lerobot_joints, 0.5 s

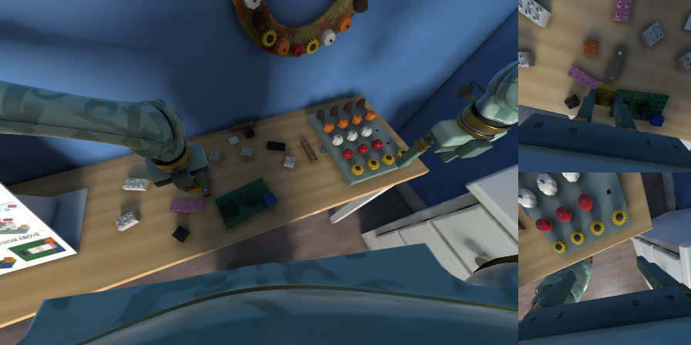R joints 22 103 -28 124 114 -81 52, 354 -446 140, 0 -1 -100, 0 -100 1, 110. L joints 108 35 -114 126 106 -84 130, 382 131 101, 0 1 -100, 24 -97 -1, 30. Torso joints 255. Base. Camera 166 -9 530, 47 -6 -88, -13 -99 0
{"right_j1.pos": 21.8, "right_j2.pos": 103.0, "right_j3.pos": -28.4, "right_j4.pos": 123.7, "right_j5.pos": 114.0, "right_j6.pos": -81.0, "right_j7.pos": 52.2, "right_grip.pos": 100, "left_j1.pos": 107.6, "left_j2.pos": 34.9, "left_j3.pos": -114.4, "left_j4.pos": 126.4, "left_j5.pos": 105.7, "left_j6.pos": -84.3, "left_j7.pos": 130.3, "left_grip.pos": 28, "t1.pos": 255.1, "forward.pos": 0.0, "left.pos": 0.0, "turn_left.pos": 0.0}

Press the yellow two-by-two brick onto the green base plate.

{"right_j1.pos": 21.8, "right_j2.pos": 103.0, "right_j3.pos": -28.5, "right_j4.pos": 123.7, "right_j5.pos": 114.1, "right_j6.pos": -80.9, "right_j7.pos": 52.1, "right_grip.pos": 100, "left_j1.pos": 104.1, "left_j2.pos": 9.9, "left_j3.pos": -111.0, "left_j4.pos": 106.5, "left_j5.pos": 110.3, "left_j6.pos": -82.7, "left_j7.pos": 138.6, "left_grip.pos": 0, "t1.pos": 255.1, "forward.pos": 0.0, "left.pos": 0.1, "turn_left.pos": 0.0}
